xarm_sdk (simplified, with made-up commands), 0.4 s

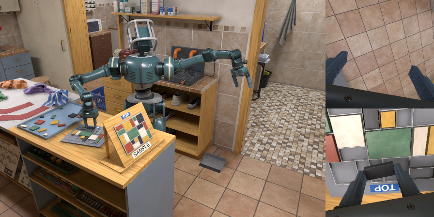R 510 -307 922, 0 0 -100, -7 -100 0, 50. L 417 693 1183, 13 34 -93, 85 45 28, 110. Base. Camera 1945 214 1756, -90 -2 -44, -3 100 0
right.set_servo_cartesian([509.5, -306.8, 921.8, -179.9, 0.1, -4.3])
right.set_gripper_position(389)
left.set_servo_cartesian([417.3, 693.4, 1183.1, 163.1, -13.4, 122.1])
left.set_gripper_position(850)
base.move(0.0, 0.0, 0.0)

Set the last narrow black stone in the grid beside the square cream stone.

right.set_servo_cartesian([542.7, -267.2, 914.3, -179.8, 0.0, -11.9])
right.set_gripper_position(352)
left.set_servo_cartesian([417.1, 693.4, 1183.3, 163.1, -13.4, 122.1])
base.move(-0.1, 0.0, 0.0)
